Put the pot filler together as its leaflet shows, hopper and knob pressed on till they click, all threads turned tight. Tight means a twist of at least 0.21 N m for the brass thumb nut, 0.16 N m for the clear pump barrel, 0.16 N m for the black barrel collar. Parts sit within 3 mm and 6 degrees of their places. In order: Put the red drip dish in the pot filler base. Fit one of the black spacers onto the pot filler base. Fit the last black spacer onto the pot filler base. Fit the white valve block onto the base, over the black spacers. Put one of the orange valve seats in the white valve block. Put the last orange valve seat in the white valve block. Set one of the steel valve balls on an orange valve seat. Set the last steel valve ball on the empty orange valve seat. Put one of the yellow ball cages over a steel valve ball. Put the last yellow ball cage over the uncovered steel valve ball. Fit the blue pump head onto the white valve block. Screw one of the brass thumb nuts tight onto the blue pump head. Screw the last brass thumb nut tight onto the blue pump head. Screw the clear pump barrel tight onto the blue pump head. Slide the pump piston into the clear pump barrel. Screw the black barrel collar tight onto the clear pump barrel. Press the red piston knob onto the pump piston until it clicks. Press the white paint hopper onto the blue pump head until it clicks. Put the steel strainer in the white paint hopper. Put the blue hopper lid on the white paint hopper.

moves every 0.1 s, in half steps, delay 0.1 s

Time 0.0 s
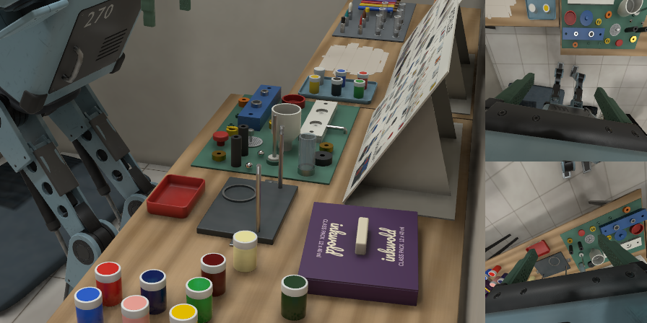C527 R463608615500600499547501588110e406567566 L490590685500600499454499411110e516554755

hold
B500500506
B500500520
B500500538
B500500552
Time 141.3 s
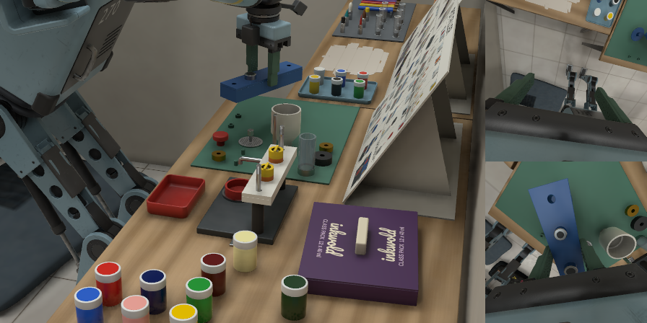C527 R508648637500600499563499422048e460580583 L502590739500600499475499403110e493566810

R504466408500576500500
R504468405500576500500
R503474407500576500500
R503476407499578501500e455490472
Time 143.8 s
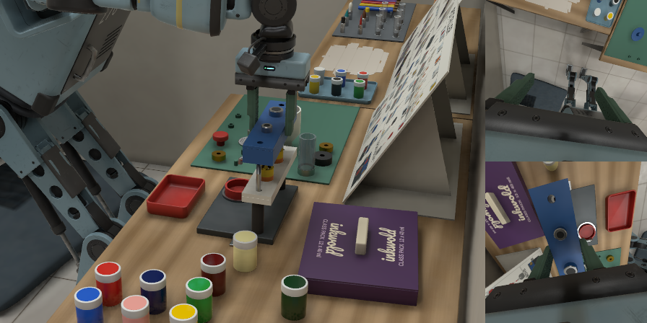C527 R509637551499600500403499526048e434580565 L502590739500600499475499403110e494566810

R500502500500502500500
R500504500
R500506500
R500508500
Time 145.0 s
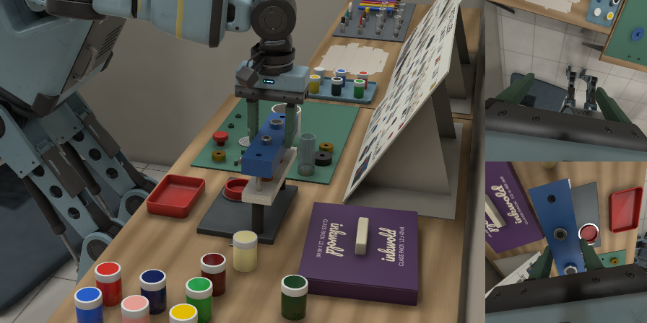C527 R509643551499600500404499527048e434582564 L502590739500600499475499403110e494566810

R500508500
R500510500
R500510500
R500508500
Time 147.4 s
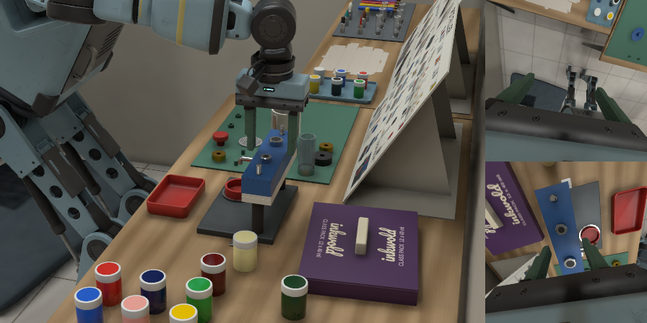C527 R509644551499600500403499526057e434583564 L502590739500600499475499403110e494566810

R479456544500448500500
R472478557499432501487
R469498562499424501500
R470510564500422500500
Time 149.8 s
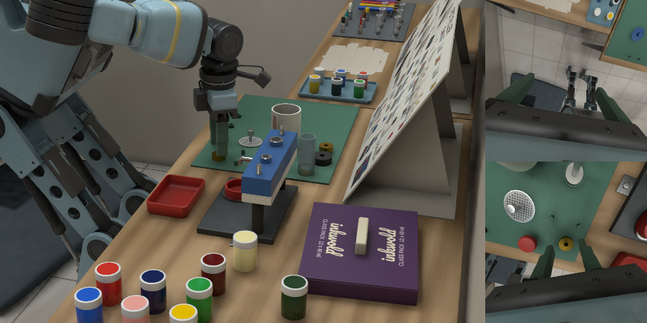C527 R486671601499600499525499403044e427590560 L502590739500600499475499403110e494566809

R500520500
R497508500
hold
R500500500
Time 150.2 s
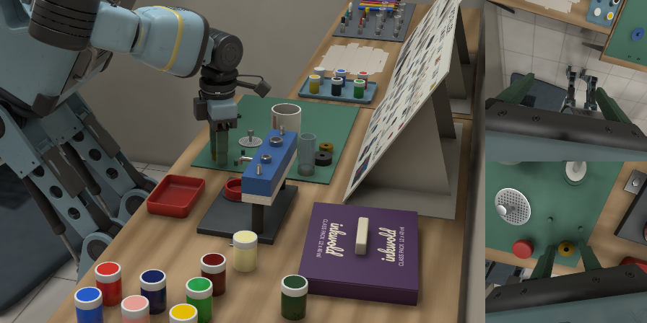C527 R486674601499600499525499403044e428592560 L502590739500600499475499403110e494566809

R501500499500500500476
hold
R500500500
hold
R500496500
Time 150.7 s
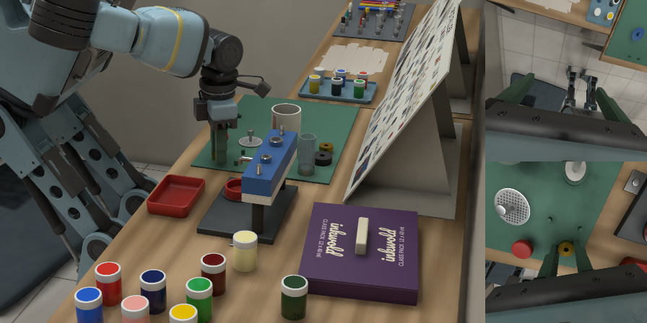C527 R486674600499600499525499403027e428592560 L502590739500600499475499403110e494566809

R500484500
R501466499500498500500
R501444490500490500490
R504426479500480500500e477472497
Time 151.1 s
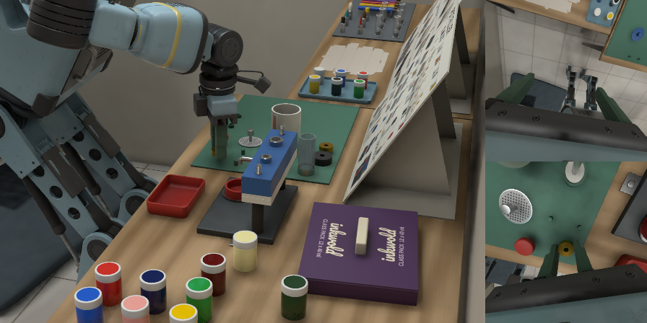C527 R486671600499600499526499403027e427591560 L502590739500600499475499403110e494566809

R510422462500466500500e473470496
R515426448499452501500
R518434436499442501500
R520442432500438500500
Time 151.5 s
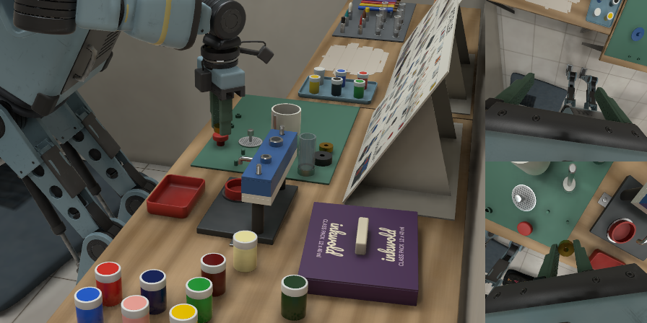C527 R488655593499600499548499412027e421585559 L502590739500600499475499403110e494566810

R518448428500434500500
R520454426500432500500
R521460425500428500500e499490501
R522464424500428500500e503488503
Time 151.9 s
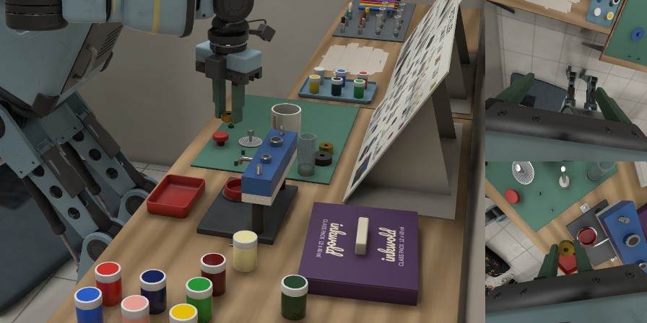C527 R492643578499600500583500444027e418584559 L502590739500600499475499403110e494566810

R521468422499428499500
R522472421499426499500
R522478421497424500500
R522480421497424500500
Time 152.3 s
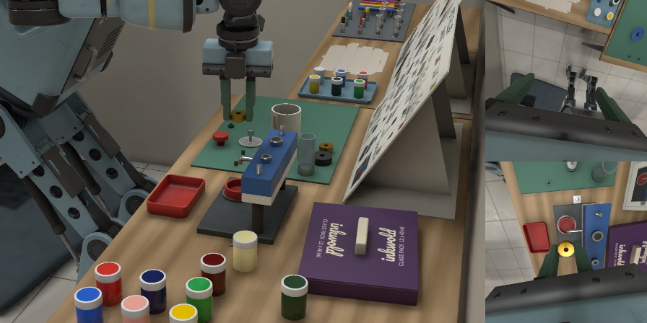C527 R496636561500600500600500495027e419583559 L502590739500600499475499403110e494566810

R521488419499424501500
R522494418500424500500e538494513
R521506422500428500500
R520516429499434499500
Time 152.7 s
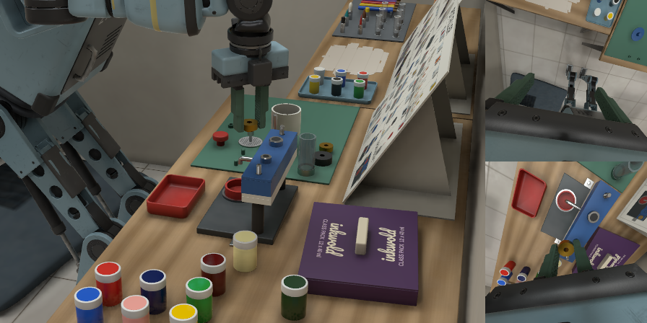C527 R500633544499600501587501548027e426582561 L502590739500600499475499403110e494566810

R513530450497452500500
R508532475497474500500
R503522489499490499500
hold
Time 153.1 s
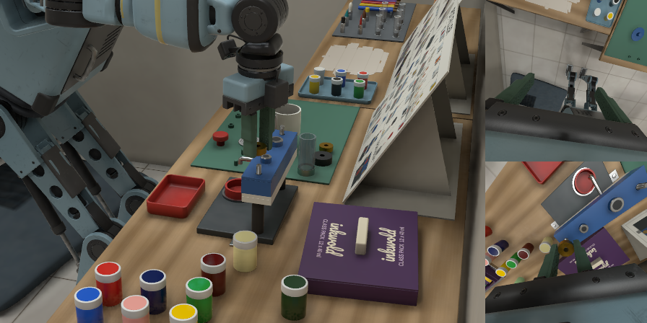C527 R503638533499600500565501576027e433585563 L502590739500600499475499403110e494566810

R500500500500500500500
hold
hold
hold
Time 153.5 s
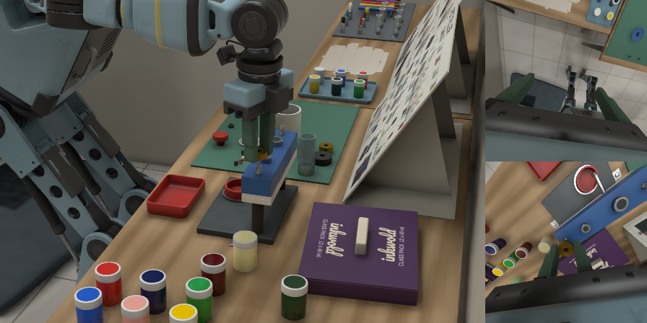C527 R503639532499600500564500577027e433585563 L502590739500600499475499403110e493566810

R500504500
R501508501
R501510501
R501510501
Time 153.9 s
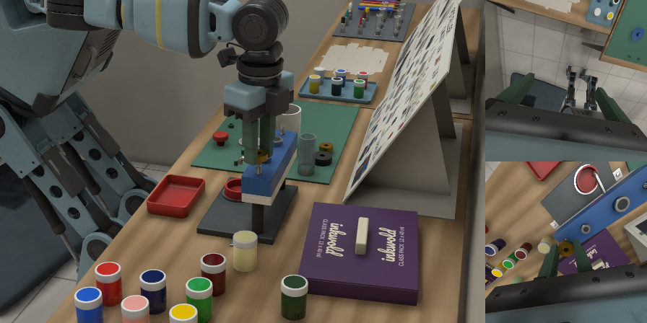C527 R503641532499600500564500577027e433586563 L502590739500600499475499403110e493566810

R500512500
R499512501
R499510501
R500510500
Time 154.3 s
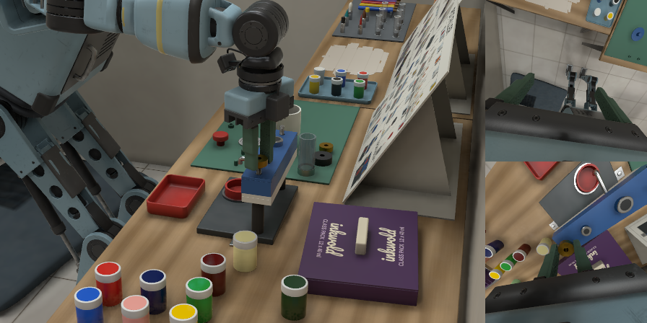C527 R503643533499600500564501576027e433587563 L502590739500600499475499403110e494566810

R500510500
R500510500
R500506500
R500502500
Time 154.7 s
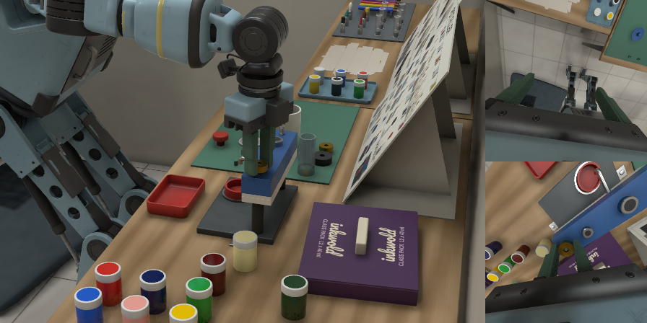C527 R503645532499600500564500576027e433588563 L502590739500600499475499403110e494566810

R500500500
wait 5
R500500500500522500500
R500500500500548500500
R500500500500576500500
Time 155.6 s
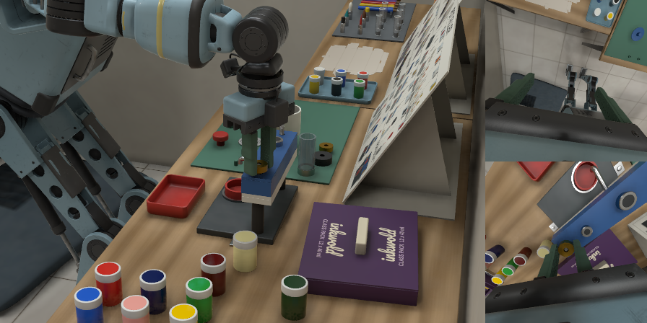C527 R503645532499600500573501569027e433588563 L502590739500600499475499403110e494566810

R500500500500596500500
R500500500500606500500
R500500500500608500500
R500500500500608500500e500492500
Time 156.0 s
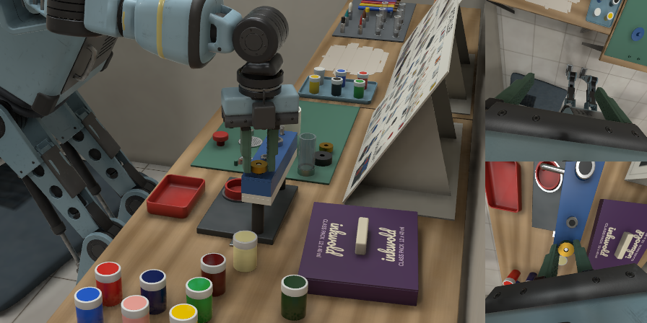C527 R503645532499600500600501506027e433588563 L502590739500600499475499403110e494566810

R500500500500608500500
R500500500500608500500
R500500500500608500500
R500500500500608500500
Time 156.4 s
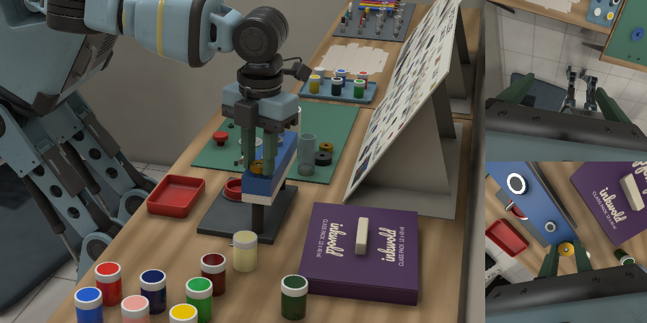C527 R503645532499600500574501432027e433587563 L502590739500600499475499403110e493566810

R500500500500608500500e500492500 Le499500499
R499500501500608500500
R499500501500608500500
R499500501500608500500
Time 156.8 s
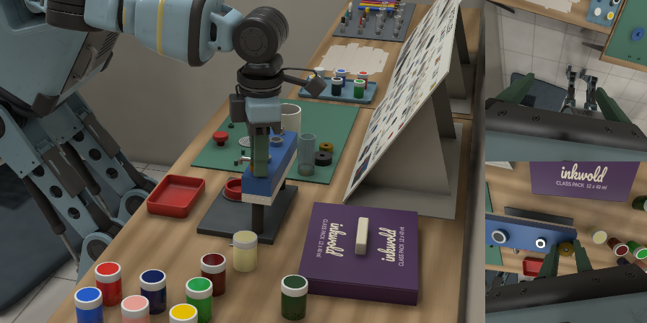C527 R503645532499600500503500400027e433586563 L502590739500600499475499403110e493566810

R499500501500608500500
R499500501500608500500
R499500501500608500500e504492501
R499500501500608500500
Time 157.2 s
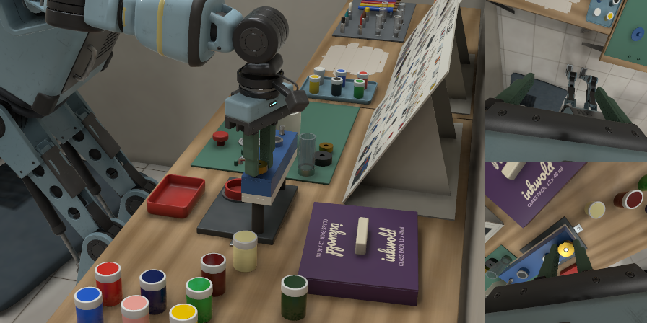C527 R503645532499600500430499428027e433586563 L502590739500600499475499403110e493566810

R499500501500608500500
R499500501500608500500
R499500501500608500500
R499500501500608500500e504492501
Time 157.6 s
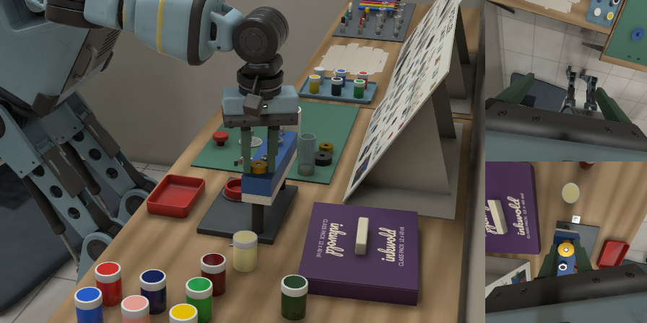C527 R503645532499600500400499500027e433585563 L502590739500600499475499403110e493566810

R499500501500608500500
R499500501500608500500
R499500501500608500500
R499500501500608500500
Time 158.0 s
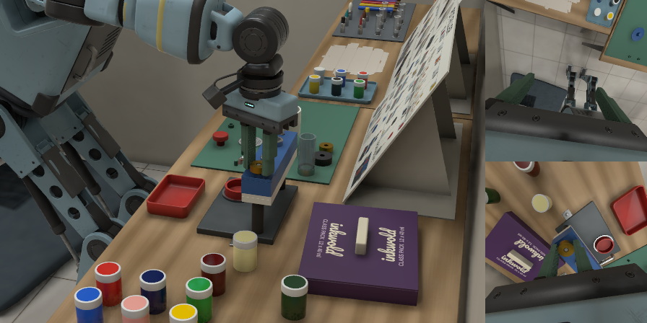C527 R503645532499600500430499571027e434584564 L502590739500600499475499403110e493566810

R499500501500606500500e504492501
R499500501500586500500
R499500501500562500500
R500500500500534500500
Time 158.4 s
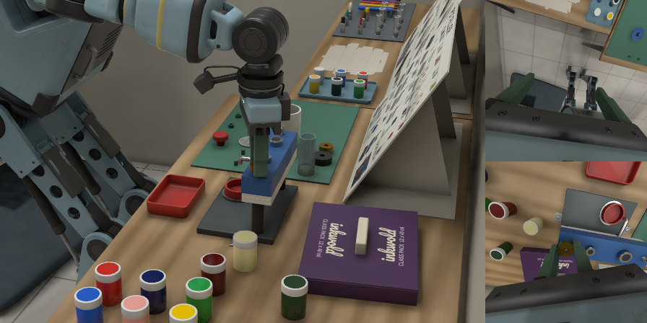C527 R503645532499600500491500600027e434582564 L502590739500600499475499403110e493566810

hold
hold
hold
R499500501500478500510
